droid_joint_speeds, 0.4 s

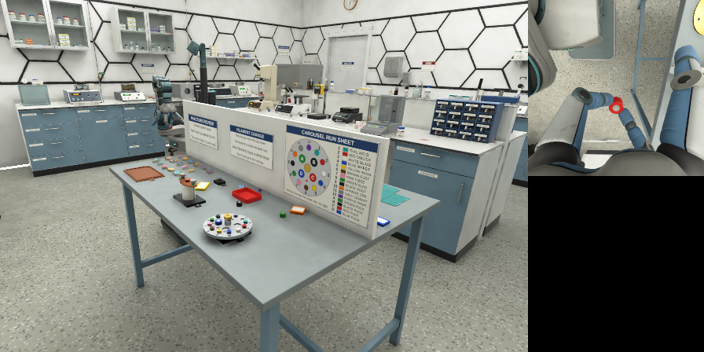R joints -13 -63 -25 127 -1 79 31, 269 240 1019, 0 0 -100, 70 72 -1, 20, tips 0 -19 157, 117 0 144, 0 19 157, -117 0 144. Torso joints 539. Base. Camera 1137 2310 1407, -61 -72 -33, -77 64 2

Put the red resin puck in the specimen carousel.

[-0.01, -0.01, 0.00, 0.00, 0.01, 0.00, 0.00, 0.97, 0.000, 0.000, 0.000, 0.000, 0.000, 0.000, 0.000, 0.000, 0.000, 0.000, 0.000, 0.000, 0.000, 0.276, -0.001, -0.018]
